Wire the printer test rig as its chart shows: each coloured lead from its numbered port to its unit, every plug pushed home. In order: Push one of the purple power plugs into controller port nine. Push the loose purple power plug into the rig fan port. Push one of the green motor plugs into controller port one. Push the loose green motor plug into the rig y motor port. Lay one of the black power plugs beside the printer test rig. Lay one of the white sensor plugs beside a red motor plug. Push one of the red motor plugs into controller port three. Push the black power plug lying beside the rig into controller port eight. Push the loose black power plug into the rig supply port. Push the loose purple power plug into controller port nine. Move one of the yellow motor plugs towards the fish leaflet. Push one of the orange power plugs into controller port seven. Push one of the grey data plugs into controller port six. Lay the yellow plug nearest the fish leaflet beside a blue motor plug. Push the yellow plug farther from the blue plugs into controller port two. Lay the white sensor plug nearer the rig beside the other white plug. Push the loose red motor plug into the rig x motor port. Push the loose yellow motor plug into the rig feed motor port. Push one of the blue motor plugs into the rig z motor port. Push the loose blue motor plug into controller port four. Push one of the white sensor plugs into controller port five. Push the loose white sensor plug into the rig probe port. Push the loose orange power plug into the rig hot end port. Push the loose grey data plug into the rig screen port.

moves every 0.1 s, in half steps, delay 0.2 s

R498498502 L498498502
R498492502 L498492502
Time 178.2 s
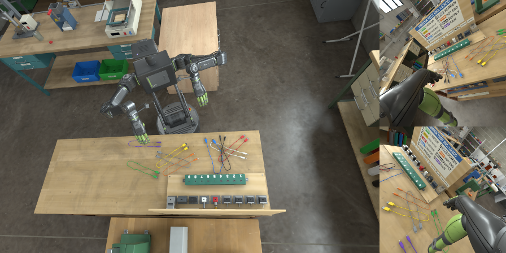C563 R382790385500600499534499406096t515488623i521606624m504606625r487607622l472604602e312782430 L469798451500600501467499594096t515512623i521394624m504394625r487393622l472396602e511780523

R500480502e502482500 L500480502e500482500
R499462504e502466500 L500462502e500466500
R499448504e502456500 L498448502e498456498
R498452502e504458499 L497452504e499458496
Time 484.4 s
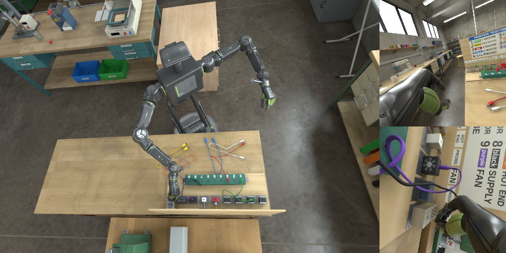C563 R413846291438560449564499423005t514536625i524556626m507557626r490542556l478541551e376780379 L580816434482579441456547577013t515473624i515433626m506457574r490460566l478461559e556778552

hold
R497506504497500493500e502498498
R499514504494500489500e498504502
R499512504e496512501
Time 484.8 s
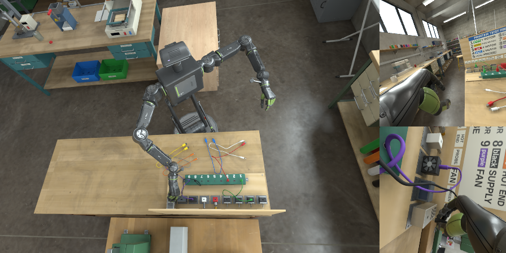C563 R413846291439560448564499423005t514536625i524556626m507557626r490542556l478541551e376780379 L580816434482579441456547577013t515473624i515433626m506457574r490460566l478461559e556778552

R498504502e500510500 L498498502
Re502500500
hold
hold
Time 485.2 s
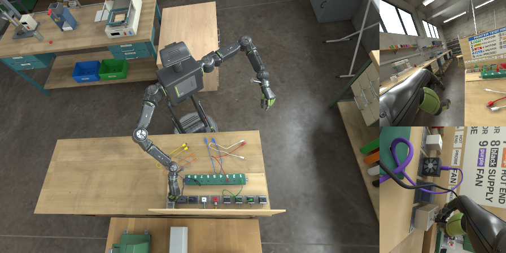C563 R413848292441561447564494423005t514536625i524556626m507557626r490542556l478541551e375781380 L580816434482579441456547577013t515473624i515433626m506457574r490460566l478461559e556778552

hold
hold
R498500502
R496504499
R496506499
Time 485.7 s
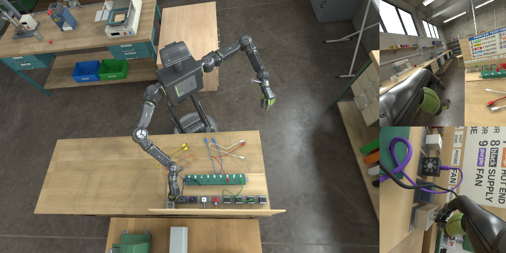C563 R413848292441561447564494423005t514536625i524556626m507557626r490542556l478541551e375781379 L580816434482579441456547577013t515473624i515433626m506457574r490460566l478461559e556778552

R498508502
R497508504
R494510507
hold
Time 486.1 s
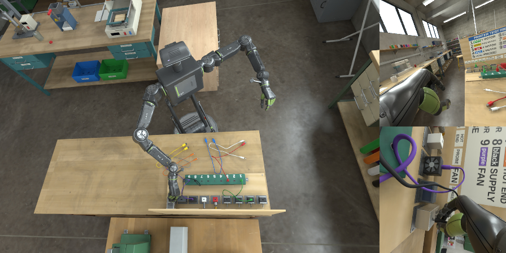C563 R413850291441561447564494423005t514537625i524556626m507557626r490542556l478541551e376782379 L580816434482579441456547577013t515473624i515433626m506457574r490460566l478461559e556778552

hold
hold
R493514503t503523491i497487495m499488494r500501500
R493522505t503526489i497486494m499487493
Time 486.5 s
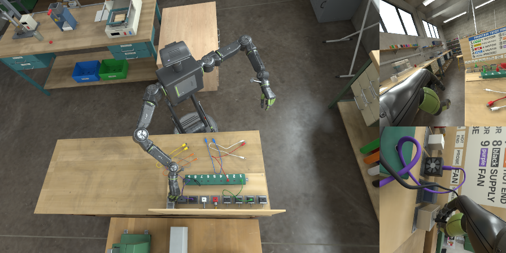C563 R413850292442561446564494423005t514537625i524556626m507557626r490542556l478541551e376783379 L580816434482579441456547577013t515473624i515433626m506457574r490460566l478461559e556778552

R492526507
R491530506t504526489m498487494
R489536506
R489538506
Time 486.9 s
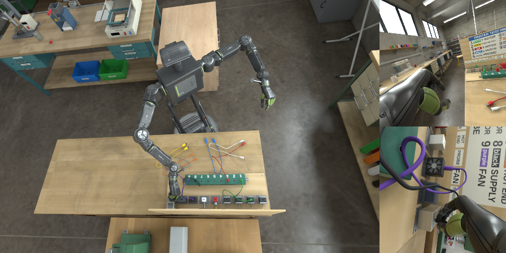C563 R413852292442560446564493423004t513537625i523555626m508557625r490543556l478541551e376784379 L581816434482579441456547577013t515473624i515433626m506457574r490460566l478461559e556778552

R487536503
R487532503
R487520501
R490508500
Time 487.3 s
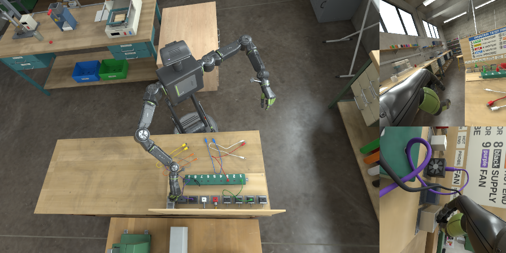C563 R414853292442560445564492423002t509538624i523553625m506558626r490543556l478541551e377785379 L581816435482579441456547577013t515473624i515433626m506457574r490460566l478461559e556778552

R490500498
R493496496
R492496498
hold
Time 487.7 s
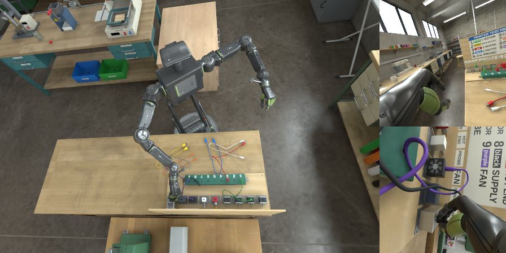C563 R414852292442561446564494423002t509538624i524554625m506558626r490543556l478541551e376784379 L580816434482579441456547577013t515473624i515433626m506457574r490460566l478461559e556778552

hold
hold
hold
Rt507517494i498494498m500490495r500499501l500500501
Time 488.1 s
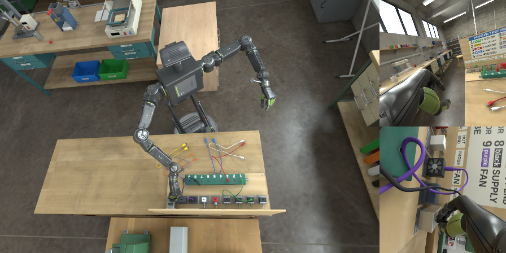C563 R414852292442562447564494423003t510538624i524554625m506559627r490543556l478541551e376784379 L580816434482579441456547577013t515473624i515433626m506457574r490460566l478461559e556778552

Rt505502498i500504499m500500497r500498504l500499503
Rt505491500i500510500m500506498r500499506l501498507
Rt505490501i501511500m500506499r500499505
Rt503489501i500509501m500506500r500499504
Rt500496500i500504500r500500504l500500502
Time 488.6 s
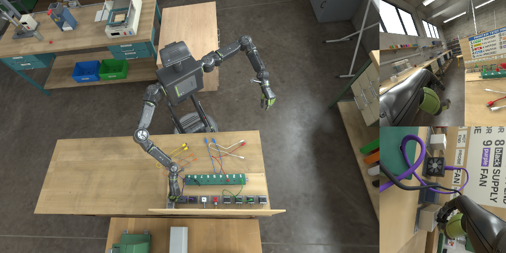C563 R413852291441561447564494423016t515532624i524563625m506564625r490541562l479539557e376784380 L580816434482579441456547577013t515473624i515433626m506457574r490460566l478461559e556778552

Ri499500500m500501500r500500505
Rr500500505
Ri500499500m500499500
hold
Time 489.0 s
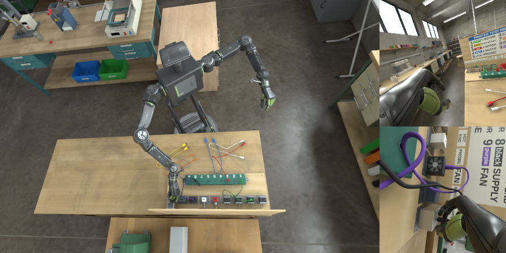C563 R413852291441561447564494423023t515528624i523566625m506567625r490540567l479539559e376784380 L580816434482579441456547577013t515473624i515433626m506457574r490460566l478461559e556778552

R500492500504498503500m500499500
R502486498507498508500
R502482498506498509500
R502482498506498509500r500500499
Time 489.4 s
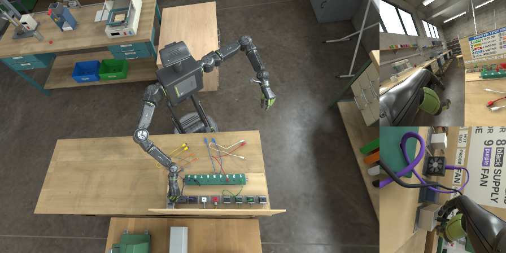C563 R413851291441561448564497423023t515528624i524566625m506566625r490540569l479539559e376783379 L580816434482579441456547577013t515473624i515433626m506457574r490460566l478461559e556778552

R500486500508498510500
R500486500506498509500r500500498
R500490500505498505500r500500498
hold
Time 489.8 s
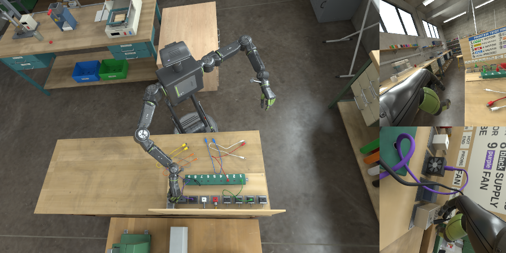C563 R413848291437559450565506425022t515528624i524566625m506565625r490540568l479539559e378781379 L580816434482579441456547577013t515473624i515433626m506457574r490460566l478461559e556778552

hold
hold
hold
R500492498t500503500i500496500m500495500
